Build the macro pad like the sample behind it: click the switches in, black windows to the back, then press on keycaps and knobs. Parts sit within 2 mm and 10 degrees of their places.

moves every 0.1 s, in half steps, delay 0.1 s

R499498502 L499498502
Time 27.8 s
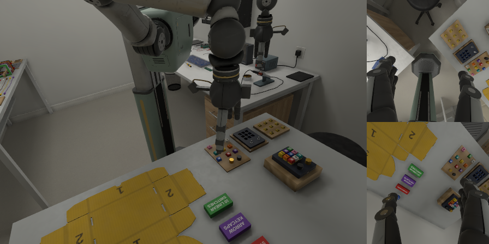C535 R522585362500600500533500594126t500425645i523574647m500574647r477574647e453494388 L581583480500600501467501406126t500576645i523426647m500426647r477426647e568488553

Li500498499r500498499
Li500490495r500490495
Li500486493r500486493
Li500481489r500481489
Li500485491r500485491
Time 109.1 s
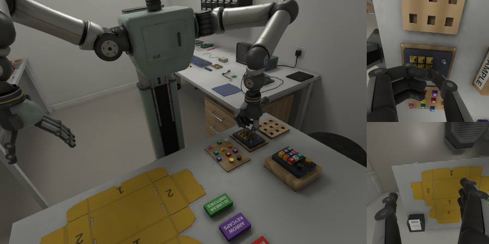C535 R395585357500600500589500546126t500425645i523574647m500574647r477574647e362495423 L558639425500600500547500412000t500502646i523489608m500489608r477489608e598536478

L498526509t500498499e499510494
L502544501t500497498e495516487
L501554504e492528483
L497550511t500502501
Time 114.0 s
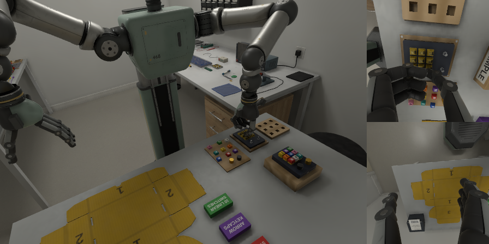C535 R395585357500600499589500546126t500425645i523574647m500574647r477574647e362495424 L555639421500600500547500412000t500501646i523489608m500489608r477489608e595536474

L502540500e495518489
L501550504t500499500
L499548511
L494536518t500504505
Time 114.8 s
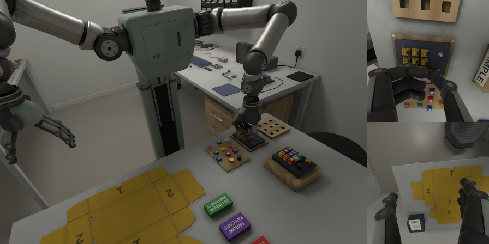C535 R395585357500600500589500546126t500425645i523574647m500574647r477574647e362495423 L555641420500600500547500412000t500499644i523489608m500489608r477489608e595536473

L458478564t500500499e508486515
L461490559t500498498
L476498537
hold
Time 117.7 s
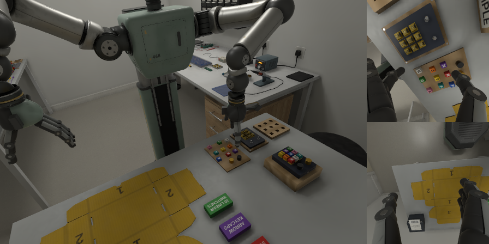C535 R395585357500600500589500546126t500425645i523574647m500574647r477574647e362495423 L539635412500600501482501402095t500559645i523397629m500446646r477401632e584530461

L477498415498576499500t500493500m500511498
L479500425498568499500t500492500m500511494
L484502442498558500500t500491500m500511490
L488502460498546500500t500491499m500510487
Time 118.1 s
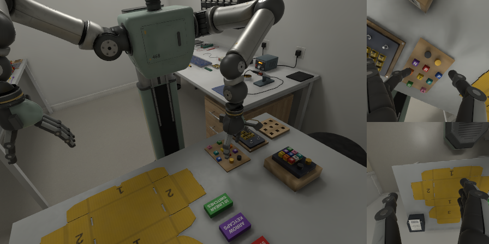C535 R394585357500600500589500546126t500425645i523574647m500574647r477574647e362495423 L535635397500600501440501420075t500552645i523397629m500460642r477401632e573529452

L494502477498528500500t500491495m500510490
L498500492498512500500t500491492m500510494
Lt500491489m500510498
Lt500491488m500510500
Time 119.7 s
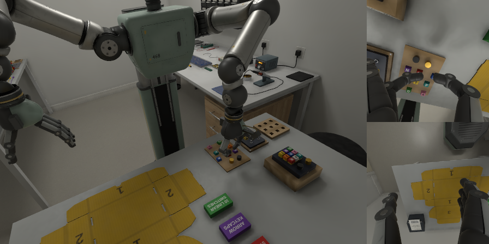C535 R395585357500600500589500546126t500425645i523574647m500574647r477574647e362495423 L534636392500600500427500432017t500519629i523398629m500485630r477401632e568529449

L501544504t500499500i500499499m500498501
L501542504t500499501
L500530502
L502512501
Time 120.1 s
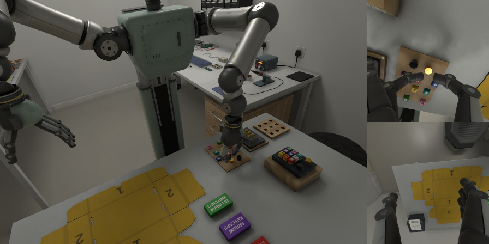C535 R395585357500600500589500546126t500425645i523574647m500574647r477574647e362495423 L533644392500600500427500432016t500518629i523397629m500485630r477402633e568534448

L501504504
hold
L500498502
L500498502
L500504502
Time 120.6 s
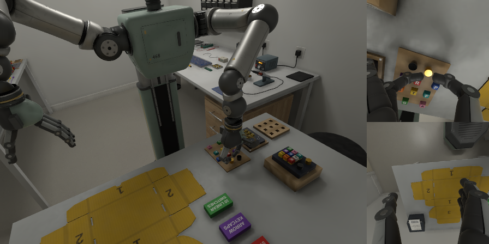C535 R395585357500600500589500546126t500425645i523574647m500574647r477574647e362495423 L534645392500600500427500432016t500518629i523397629m500485630r477402633e567535447

L502510501
L502508500
hold
hold
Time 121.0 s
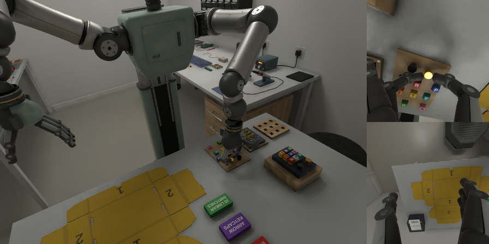C535 R395585357500600500589500546126t500425645i523574647m500574647r477574647e362495423 L534647392500600500427500432016t500518629i523397629m500485630r477402633e567536447

Lt500499500r500496496
L501498504t500496500m500504500
Lt500494500m500505500
Lm500505500
Lt500499499i500501501m500503499
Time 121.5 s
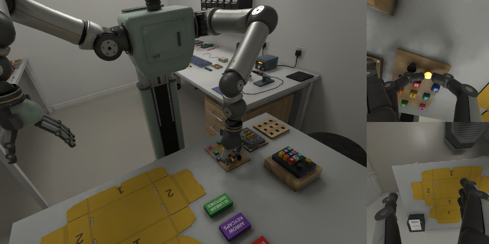C535 R395585357500600500589500546126t500425645i523574647m500574647r477574647e362495423 L534647392500600500427500432012t500515630i523397629m500486632r477402633e567536447

Lt500498497i500503503m500506496r500498498
Li500505504r500499500
L500496502t500496498i500505504m500506497r500501500
L500488502i500504503
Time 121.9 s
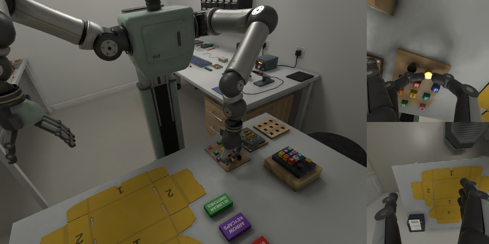C535 R395585357500600500589500546126t500425645i523574647m500574647r477574647e362495423 L534647392500600500427500432011t500516629i523402633m500487630r477403634e567536447

L500480502t500495498i500506505m500507497r500504503
L501474504i500506505m500508496r500506504
L506474509t500494497i500506504m500509496r500507504
L516474515i500502501m500509495r500507504
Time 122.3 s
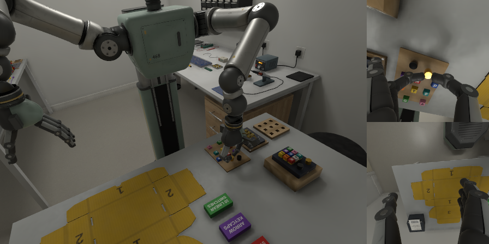C535 R394585357500600500589500546126t500425645i523574647m500574647r477574647e362495423 L534643392500600500427500432011t500516629i523407637m500487631r477408637e568534448

L532476527t500493496i500501501m500510495r500506504
L545480540i500505503m500511494
L560486551r500505503
L570488559i500504502r500507504e554480551
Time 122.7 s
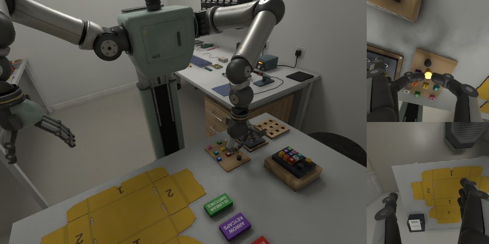C535 R395585357500600500589500546126t500425645i523574647m500574647r477574647e362495423 L541639398500600500427500432011t500516629i523411640m500487631r477414641e574530453

L574492564i500504502r500506503
L573496562i500504502r500505502
L568500559502500500500i500505502
L563500554
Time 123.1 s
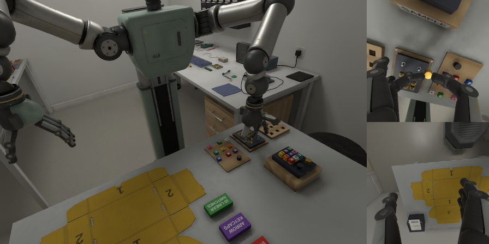C535 R395585357500600500589500546126t500425645i523574647m500574647r477574647e362495423 L559637412500600500427500432011t500516629i523418643m500487631r477422645e590526468

L550504543i500504502
L534506531
L518504516
L508502506
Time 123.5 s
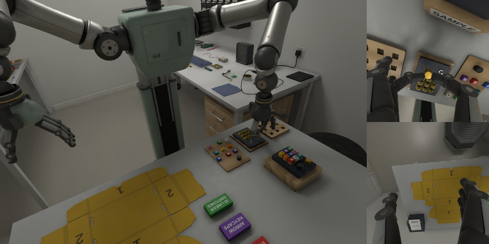C535 R395585357500600500589500546126t500425645i523574647m500574647r477574647e362495423 L567639419500600500427500432011t500516629i523421645m500487631r477422645e595526475

hold
hold
hold
L499502504
L499504504
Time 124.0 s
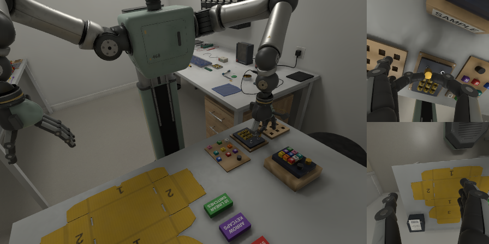C535 R395585357500600500589500546126t500425645i523574647m500574647r477574647e362495423 L567639419500600501427500432011t500516629i523422645m500487631r477422645e595527475

L499506504
L500506502
L500510502
L500516502
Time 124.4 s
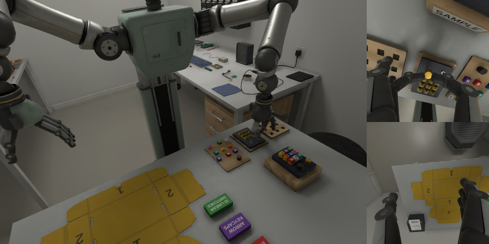C535 R395585357500600500589500546126t500425645i523574647m500574647r477574647e362495423 L567640419500600501427500432011t500516629i523422645m500487631r477422645e595527475

L500512502
hold
hold
Lt500494497i500501500m500508496
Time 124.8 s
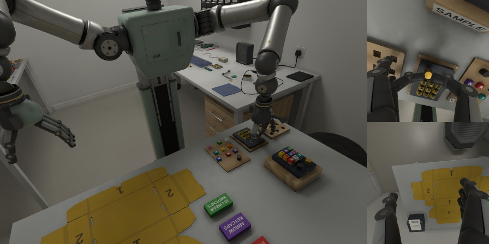C535 R395585357500600500589500546126t500425645i523574647m500574647r477574647e362495423 L567643419500600501427500432011t500516629i523422645m500487631r477422645e595529474

Lt500498499i500501500m500503499
Lt500501500i500499500m500499500
L501492504i500499500
L499486502498498500500
L488484503498486500500i500491495m500499500r500491495
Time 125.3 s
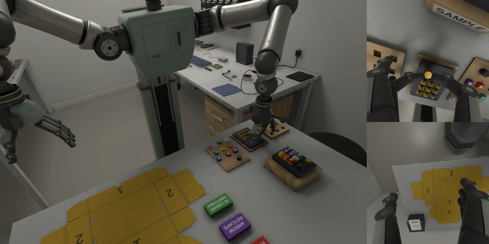C535 R395585357500600500589500546126t500425645i523574647m500574647r477574647e362495423 L567642419500600500427500432012t500516629i523421645m500486631r477422645e595528475

L474488504500470500500i500486492r500486493
L456492505500454500500i500483489r500482489
L437494505500442500500i500487491r500486490
L421498505500432500500i500490492r500490492
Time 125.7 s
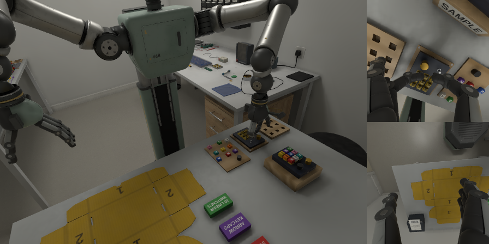C535 R395585357500600500589500546126t500425645i523574647m500574647r477574647e362495423 L562640419500600500443500418013t500516629i523409638m500486631r477409638e594529474

L411500508500424500500i500493495
L409504508500422502500r500497498
L409508506500422502500i500498498r500498499
L421512505500428502500r500498499
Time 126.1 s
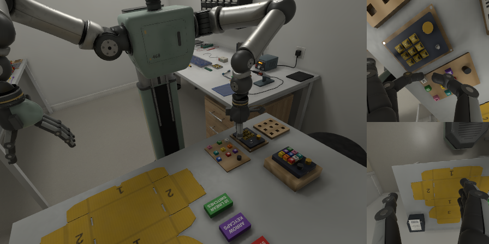C535 R394585357500600500589500546126t500425645i523574647m500574647r477574647e362495423 L543640420500600500493500400013t500516629i523398630m500485631r477399630e590533466

L430514507500434502500
L448520505500446500500e471524468
L466522504500460500500e478522477
L484518504500480500500e486516487
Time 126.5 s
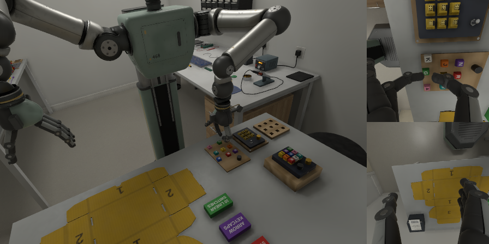C535 R395585357500600500589500546126t500425645i523574647m500574647r477574647e362495423 L528643421500600500540500408013t500516629i523398629m500485631r477397629e583539458

L497512503
hold
hold
L500500502
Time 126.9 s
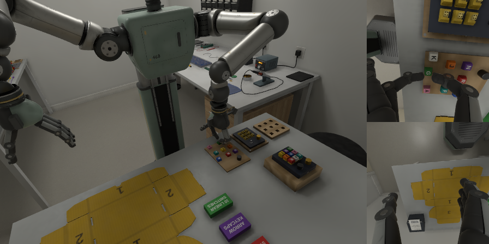C535 R395585357500600500589500546126t500425645i523574647m500574647r477574647e362495423 L526646421500600500548500412013t500516629i523398629m500485631r477397629e581542457

hold
hold
L500506502500498500500
L500512502
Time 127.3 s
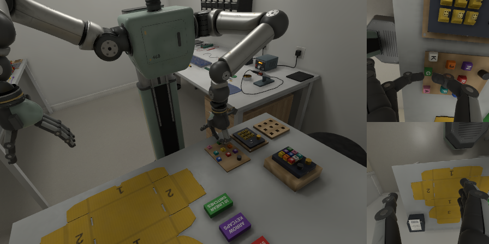C535 R395585357500600500589500546126t500425645i523574647m500574647r477574647e362495423 L526647421500600500548500412013t500516629i523398629m500485631r477397629e581542457

L500510502
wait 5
L502498501
hold
hold
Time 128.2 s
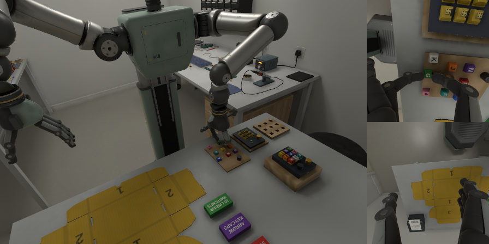C535 R395585357500600500589500546126t500425645i523574647m500574647r477574647e362495423 L526648421500600500549500413013t500516629i523398629m500485631r477397629e581543456

L500498502
hold
Lt500498500m500502500
Lt500495500m500505500
Lm500505500
Lt500495500m500505500
Lt500498498i500501501m500504497
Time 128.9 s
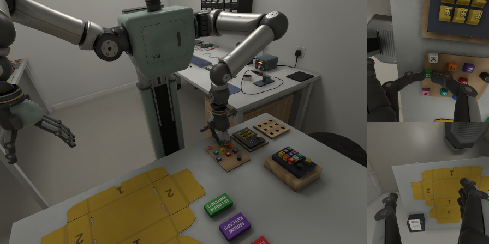C535 R395585357500600500589500546126t500425645i523574647m500574647r477574647e362495423 L526648421500600500549500413009t500514630i523398629m500487632r477397629e581543456

Lt500496496i500503503m500508494r500503503
L500500502t500494494i500506505m500512492r500507506
L500494502t500494495i500506505m500511493r500508506
L500486502t500493496i500506505m500511494r500507505
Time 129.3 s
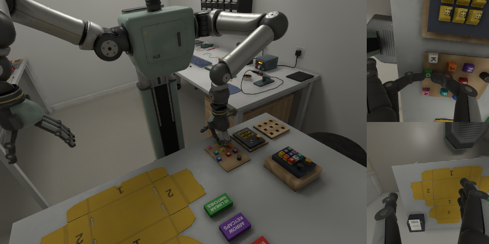C535 R395585357500600500589500546126t500425645i523574647m500574647r477574647e362495423 L526648421500600500549500413009t500515629i523402633m500488631r477402633e581543456

L500484502i500506505r500506505
L503482503i500507505r500507504
L513476509i500507504r500507504
L529468516i500506504r500507504
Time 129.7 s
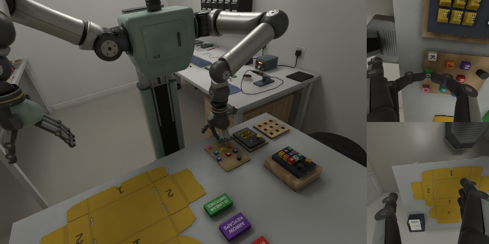C535 R395585357500600500589500546126t500425645i523574647m500574647r477574647e362495424 L526645421500600500549500413009t500515630i523408638m500488631r477409638e581541457

L549470523i500507504r500507504
L567474531500502500500i500507504r500507504
L581482537i500504502r500506503
L586490540500502500500i500503501
